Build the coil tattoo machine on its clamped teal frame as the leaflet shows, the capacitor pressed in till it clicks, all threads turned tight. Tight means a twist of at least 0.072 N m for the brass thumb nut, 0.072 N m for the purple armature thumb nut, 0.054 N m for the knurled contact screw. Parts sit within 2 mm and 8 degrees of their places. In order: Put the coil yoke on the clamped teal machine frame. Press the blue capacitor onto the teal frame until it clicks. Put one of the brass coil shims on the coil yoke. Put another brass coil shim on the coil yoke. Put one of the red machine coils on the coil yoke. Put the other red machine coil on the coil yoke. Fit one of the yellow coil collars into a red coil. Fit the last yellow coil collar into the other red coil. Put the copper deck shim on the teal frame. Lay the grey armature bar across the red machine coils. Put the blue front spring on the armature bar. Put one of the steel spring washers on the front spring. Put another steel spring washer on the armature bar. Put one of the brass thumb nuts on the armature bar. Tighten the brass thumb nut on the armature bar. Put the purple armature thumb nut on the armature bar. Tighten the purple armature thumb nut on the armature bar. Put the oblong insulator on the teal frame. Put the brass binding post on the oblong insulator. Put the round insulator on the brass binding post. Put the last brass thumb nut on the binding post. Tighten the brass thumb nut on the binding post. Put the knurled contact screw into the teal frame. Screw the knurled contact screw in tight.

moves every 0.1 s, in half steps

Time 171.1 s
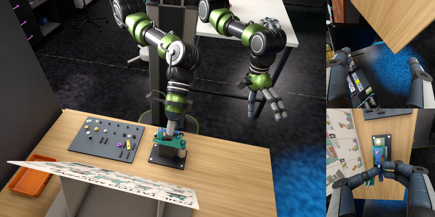C545 R506629355495600493521508597008t500488629i512512631m488512631e468575450 L584628372521572434479569569126t500575645i512426647m488426647e550583479

R499482503i500500499
R499478503
R499480503
hold
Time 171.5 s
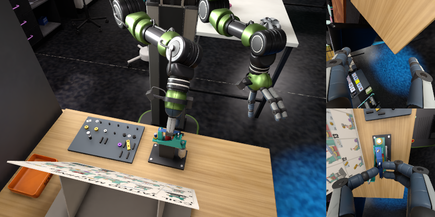C545 R507626355495600493521508597007t500487629i512512630m488512631e468575450 L584628372521572434479569569126t500575645i512426647m488426647e550583479

hold
hold
hold
R493474505t500499500
R481456512
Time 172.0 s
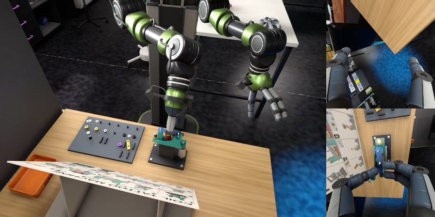C545 R506624356495600493521508597008t500487629i512512630m488512631e468575450 L584628372521572434479569569126t500575645i512426647m488426647e550583479

R447470529
R413506547499504498500
R388540560501504497500
R380556565501504497500
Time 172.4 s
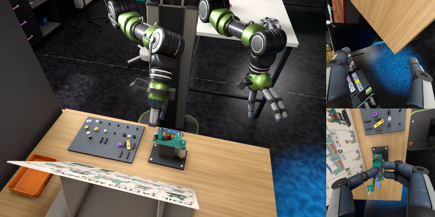C545 R493625363496600493523507597008t500487629i512512630m488512631e461580458 L584628372521572434479569569126t500575645i512426647m488426647e550583479

R378562566502504499500
R378564566502504499500
R381564567502504499500
R383564566502504499500
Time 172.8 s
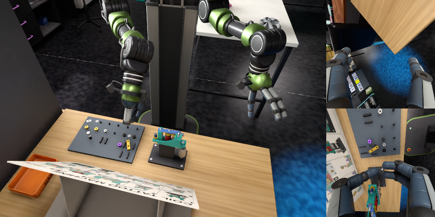C545 R472636373497600495525506597008t500487629i512512630m488512631e451584473 L584628372521572434479569569126t500575645i512426647m488426647e550583479

R383564566499504498500
R380564565499506498500
R380564565
R382564565500504500500
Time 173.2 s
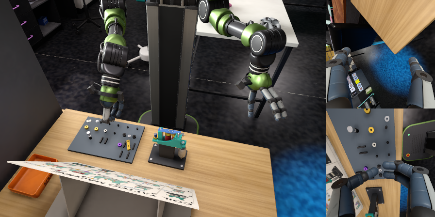C545 R454646383498600495527506596008t500487629i512512630m488512631e447584488 L584628372521572434479569569126t500575645i512426647m488426647e550583479

R386562565502504499500
R395558559502504499500
R418552547500504500500
R444544532
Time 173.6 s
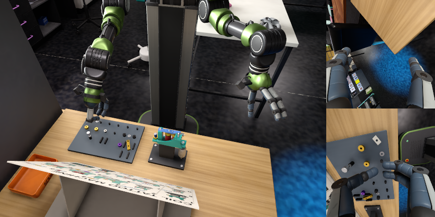C545 R435657393499600496530504595008t500487629i512512630m488512631e448584496 L584628372521572434479569569126t500575645i512426647m488426647e550583479

R471528519
hold
hold
hold
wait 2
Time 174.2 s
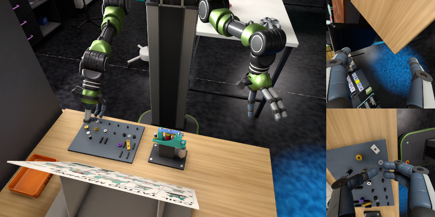C545 R433660394498600495530505595008t500487629i512512630m488512631e449583497 L584628372521572434479569569126t500575645i512426647m488426647e550583479

hold
hold
hold
R502500499
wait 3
R502512504
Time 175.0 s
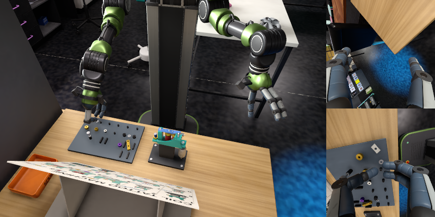C545 R433660394498600495530505595008t500487629i512512630m488512631e449583497 L584628372521572434479569569126t500575645i512426647m488426647e550583479

R502524506
R502528506502500499500
R502522504
hold
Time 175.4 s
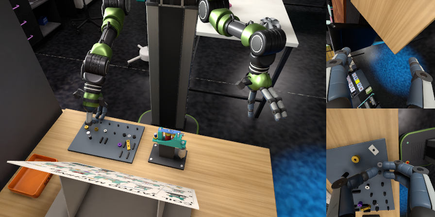C545 R433664394499600496530504595008t500487629i512512630m488512631e448584496 L584628372521572434479569569126t500575645i512426647m488426647e550583479

hold
R501500502
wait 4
R501500502
R499502503497500499500
R500504504
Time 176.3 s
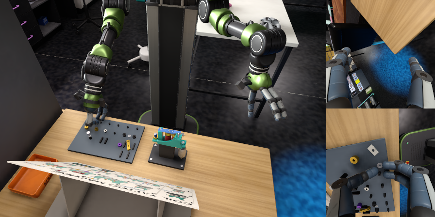C545 R434665394499600496530504595008t500487629i512512630m488512631e448584495 L584628372521572434479569569126t500575645i512426647m488426647e550583479

R500504504
hold
hold
Rt500504500i500496500m500496500
Ri500495500m500495500
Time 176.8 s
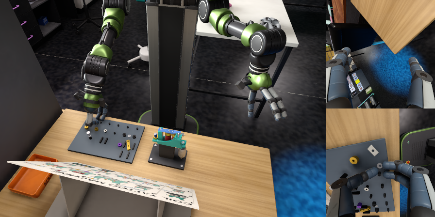C545 R433665394499600495530505595008t500487629i512511630m488511631e449584496 L584628372521572434479569569126t500575645i512426647m488426647e550583479

Rt500505500
Rt500504500i500495500m500495500
Rt500500501i500499500m500499500
Rt500502499i500498499m500499499
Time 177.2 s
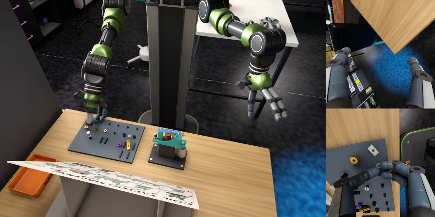C545 R433665394499600495530505595001t500489630i512508631m488507631e449584496 L584628372521572434479569569126t500575645i512426647m488426647e550583479

Rt500503498i500497498m500498498
Rt500504497
Rt500504498
Ri500496498
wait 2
R500498504
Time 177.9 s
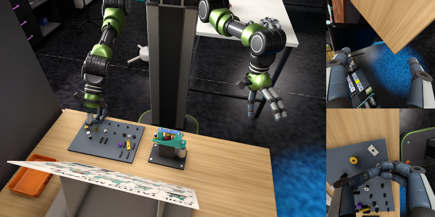C545 R433665394499600495530505595001t500489629i512508631m488507630e449584496 L584628372521572434479569569126t500575645i512426647m488426647e550583479

R501488502
R503462501
R511432495
R540412481
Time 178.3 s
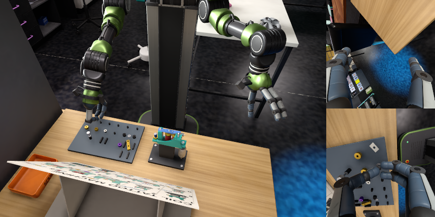C545 R434658394499600495530505595000t500490629i512508631m488505629e449583497 L584628372521572434479569569126t500575645i512426647m488426647e550583479

R573406463
R603414446
R620426435
R631436430
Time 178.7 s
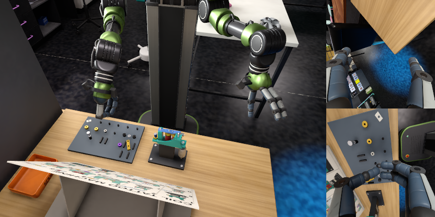C545 R451644385499600495530505595000t500490629i512508631m488505629e447584492 L584628372521572434479570569126t500575645i512426647m488426647e550583479

R633440429
R636442430
R634442431
R634440431
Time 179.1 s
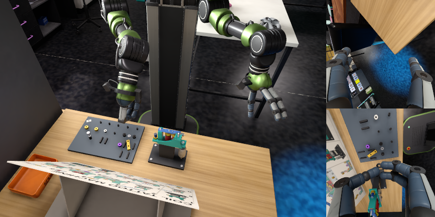C545 R474635373499600495530505595000t500490629i512508631m488505629e450584476 L584628372521572434479569569126t500575645i512426647m488426647e550583479

R634440431
R634440431
R630442433
R616452441
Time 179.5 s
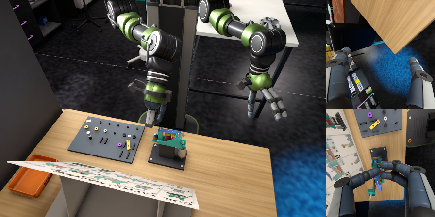C545 R496625361499600495530505595000t500490629i512508631m488505629e460580459 L584628372521572434479569569126t500575645i512426647m488426647e550583479

R595470452498500501500
R561496470
R532518484
R511522495499500498500
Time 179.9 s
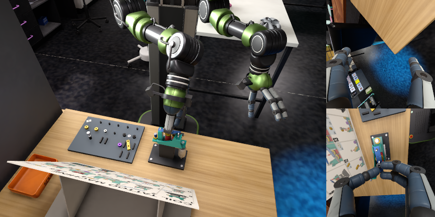C545 R507625355498600495530506595000t500490629i512508631m488505629e468575449 L584628372521572434479569569126t500575645i512426647m488426647e550583479

hold
hold
hold
hold
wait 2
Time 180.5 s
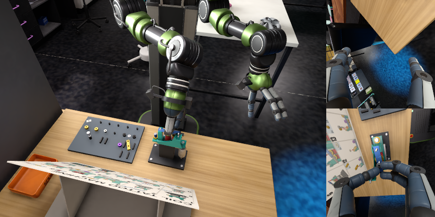C545 R507626355499600495530505595000t500490629i512508631m488505629e469575449 L584628372521572434479569569126t500575645i512426647m488426647e550583479

hold
R497498503
hold
R497498503
R497498503
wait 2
R496504502
R496508502
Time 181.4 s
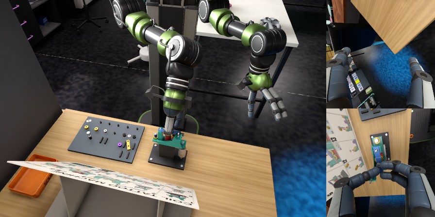C545 R507626355499600495530505595000t500490629i512508631m488505629e468575449 L584628372521572434479569569126t500575645i512426647m488426647e550583479

R496510502
R496508502
hold
R499502503
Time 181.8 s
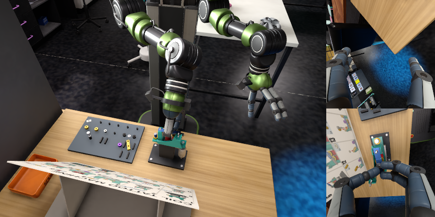C545 R506628355499600495530505595000t500490629i512508631m488505629e468575449 L584628372521572434479569569126t500575645i512426647m488426647e550583479

hold
hold
hold
R499500503
R499502503t500502499i500496498
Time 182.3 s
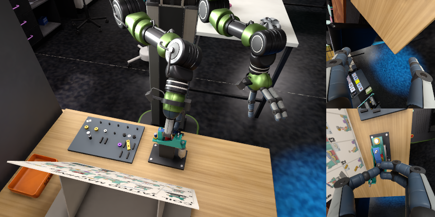C545 R507628355499600495530505595000t500490629i512508631m488505629e468575449 L584628372521572434479569569126t500575645i512426647m488426647e550583479

Rt500501500i500499499
R496502502t500499500i500501500m500501500
Rt500498500i500503500m500503500
Rt500497500
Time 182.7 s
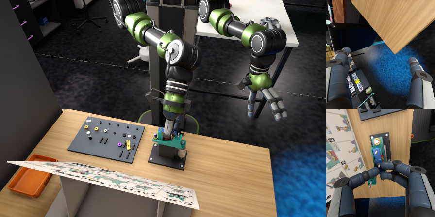C545 R506628355499600495530505595002t500489630i512509631m488506629e468575449 L584628372521572434479569569126t500575645i512426647m488426647e550583479

R499498503t500498500i500503500m500505501
hold
R499490503m500503501
R499482503
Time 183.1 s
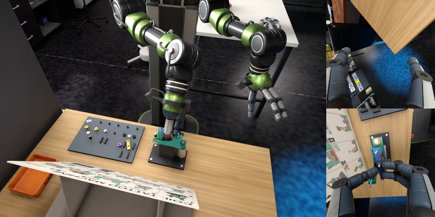C545 R506628355499600495530505595007t500487630i512512631m488510630e468575449 L584628372521572434479569569126t500575645i512426647m488426647e550583479

R499482503
hold
hold
hold
hold
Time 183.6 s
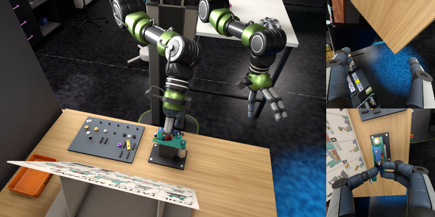C545 R506626355499600495530505595007t500487630i512512631m488511630e468575449 L584628372521572434479569569126t500575645i512426647m488426647e550583479

R492474508t500492500i500508499m500509500
R480456515502500499500t500484500i500516499m500517500
R452476535508496499500t500476506i500524506m500524506
R422518557514492496500t500481508i500518508m500519508
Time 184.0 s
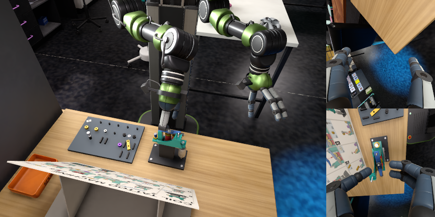C545 R502622358499600497529503596043t500469633i512529634m488529634e466576451 L584628372521572434479569569126t500575645i512426647m488426647e550583479

R402554571518490497500t500487508i500511507
R395570576519490494500i500506504m500507504
R393576577520490496500i500504502
R395578576520490496500
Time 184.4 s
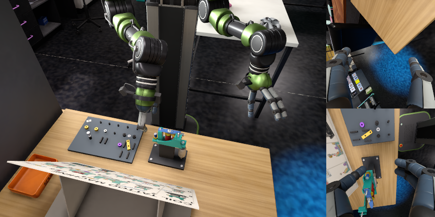C545 R485634371502600508523492597061t500460639i512538639m488538639e457581462 L584628372521572434479569569126t500575645i512426647m488426647e550583479

R401576574518490497500m500501501
R411574567516490496500
R433566552512492497500
R454558534508494499500
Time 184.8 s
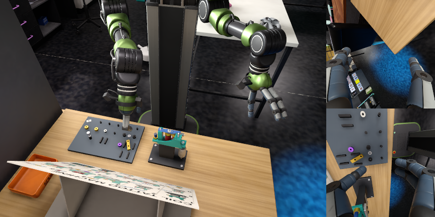C545 R471646381503598517518482597062t500460639i512539640m488539640e451583472 L584628372521572434479569569126t500575645i512426647m488426647e550583479

R474552520
R486548512
R494546507
R497542503
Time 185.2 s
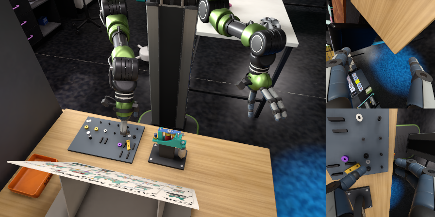C545 R468654383503598519517481597062t500460639i512539640m488539640e450584473 L584628372521572434479569569126t500575645i512426647m488426647e550583479

R499528503
R499514503
hold
hold
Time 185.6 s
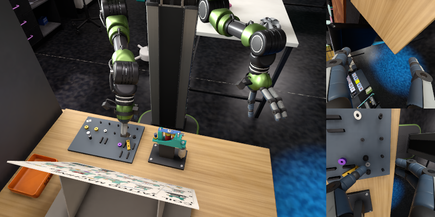C545 R468657383503598519517481597062t500460639i512539640m488539640e450584473 L584628372521572434479569569126t500575645i512426647m488426647e550583479

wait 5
R501498502
hold
hold
R501514502
R501526502
R500530506
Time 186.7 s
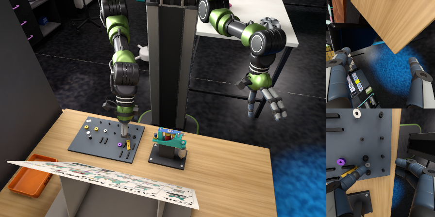C545 R468659383503598519517481597062t500460639i512539640m488539640e450583472 L584628372521572434479569569126t500575645i512426647m488426647e550583479

R502520510
R502512516
R503510527502500499500
R505510533t500499501
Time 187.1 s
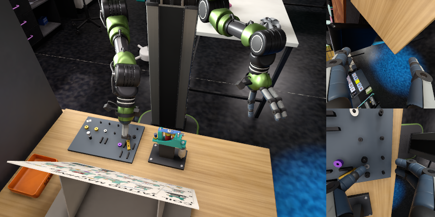C545 R469661384503599517517483597064t500458638i512539640m488539640e450584474 L584628372521572434479569569126t500575645i512426647m488426647e550583479

R505510537
R505510539t500505501
R504512540
R504512540t500508500
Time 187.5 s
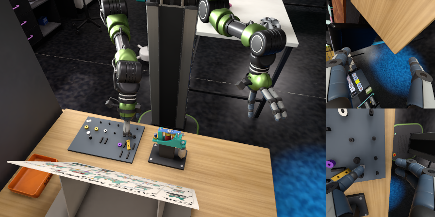C545 R470660388503599516517484597067t500455639i512539640m488539640e449584478 L584628372521572434479569569126t500575645i512426647m488426647e550583479

R503510538t500509500
R503510538t500509500
R504508535t500510494i500496494m500496494
R502502525t500508495i500488491m500488491
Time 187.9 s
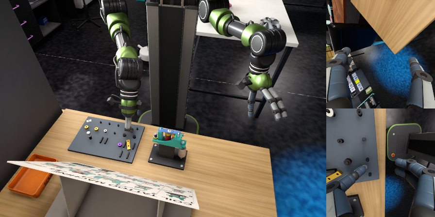C545 R470661393503599517517483597060t500461638i512538639m488538639e448584482 L584628372521572434479569569126t500575645i512426647m488426647e550583479

R498494512t500500501i500488492m500488492
R499478498i500489495m500490495
R498472496i500491498m500492498
R500478500t500500499i500495500
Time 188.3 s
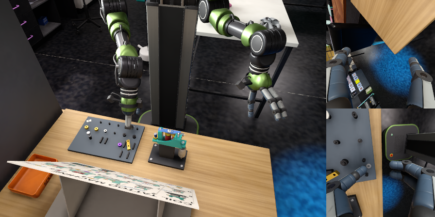C545 R470659394503598519517481597047t500461638i512524630m488525631e448584482 L584628372521572434479569569126t500575645i512426647m488426647e550583479

Rt500505497i500500499m500499499
Rt500503496i500497500m500497500
Rt500509493i500495500m500495500
R499498503t500510494i500496501
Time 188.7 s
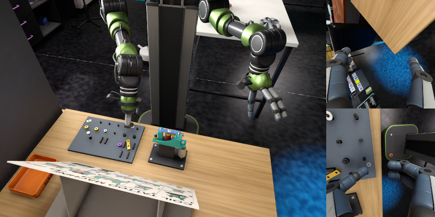C545 R470657394503598519517481597038t500466634i512521630m488521630e448584482 L584628372521572434479569569126t500575645i512426647m488426647e550583479

Rt500510495i500495500m500495500
Rt500507498i500497500
Rt500506499
Rt500505500
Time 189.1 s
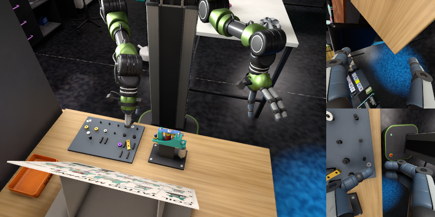C545 R470657394503598519517481597023t500476629i512516630m488516630e448584482 L584628372521572434479569569126t500575645i512426647m488426647e550583479

Rt500505500
Rt500505500
Rt500501499i500498499m500498499
R501502493490500502500t500505500i500496500m500496500
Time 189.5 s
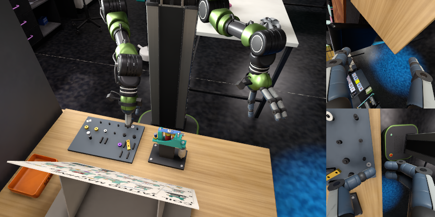C545 R470657394503598519517481597017t500482629i512516630m488516630e448584482 L584628372521572434479569569126t500575645i512426647m488426647e550583479

R502504478472500505500
R503508471461500505500
R504514472463500505500t500501500
R503516481474500504500t500503498i500497499m500497499
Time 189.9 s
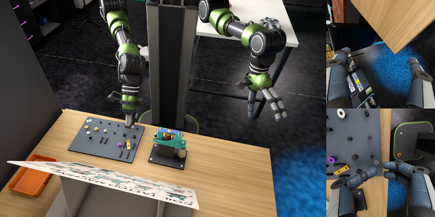C545 R471659389500600502517498598010t500486629i512512630m488512630e447584486 L584628372521572434479569569126t500575645i512426647m488426647e550583479

R502512490486500502500t500501500i500499500m500499500
Rt500503499i500498499m500498499
Rt500500501i500501500m500501500
Ri500501501m500501501
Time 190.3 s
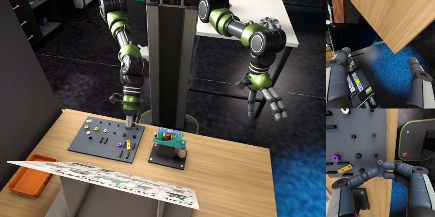C545 R471660388500600496517504598007t500488629i512511630m488511630e447584487 L584628372521572434479569569126t500575645i512426647m488426647e550583479

hold
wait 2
R499510503
R500520504498498501500
R500524504
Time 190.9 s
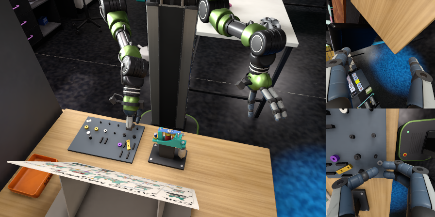C545 R471662388499600496517504598008t500487629i512512631m488512631e447584486 L584628372521572434479569569126t500575645i512426647m488426647e550583479

R499518503
R499510503500500500500
hold
hold
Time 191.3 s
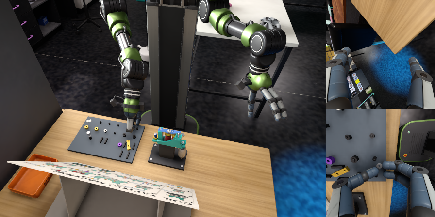C545 R471664388499600495516505599008t500487629i512512631m488512631e447584486 L584628372521572434479569569126t500575645i512426647m488426647e550583479

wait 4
R500500500
R500502500
R500504500
R500504500
hold
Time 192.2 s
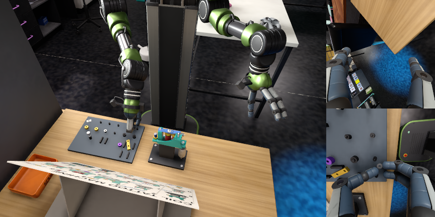C545 R471665388499600495516505599008t500487629i512512631m488512631e447584486 L584628372521572434479569569126t500575645i512426647m488426647e550583479

Rt500505500i500495500m500495500
hold
Ri500495500m500495500
Rt500505501i500495500m500495500
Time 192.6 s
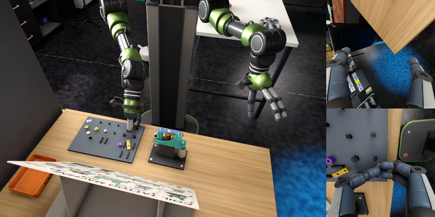C545 R471665387499600495516505599001t500491629i512509631m488507631e447584485 L584628372521572434479569569126t500575645i512426647m488426647e550583479

Rt500501499i500498498m500499499
Rt500503497i500496497m500499498
Rt500502497
Rt500504498i500495498m500498499
hold
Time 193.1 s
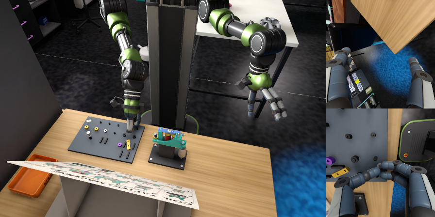C545 R471665387499600495516505599000t500491629i512510631m488505629e447584485 L584628372521572434479569569126t500575645i512426647m488426647e550583479

hold
R500498504
R502490504
R503468501
R510442492
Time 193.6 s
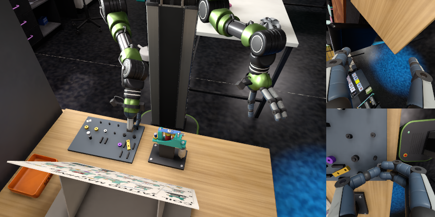C545 R471663388499600495516505599000t500491629i512510632m488504629e447584486 L584628372521572434479569569126t500575645i512426647m488426647e550583479

R525420472
R547408452
R564404434
R571404425501500502500
